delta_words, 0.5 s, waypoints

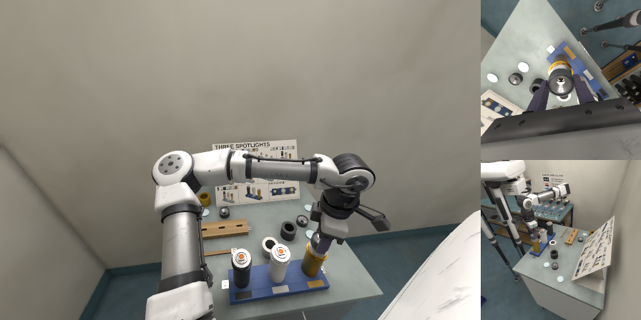R 221 412 264, 0 100 0, -38 0 -92, 47. Base. Camera 1486, 0 51 86, 100 0 0

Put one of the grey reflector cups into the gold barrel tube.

R right 1 down 6 tipaway 0 close 10
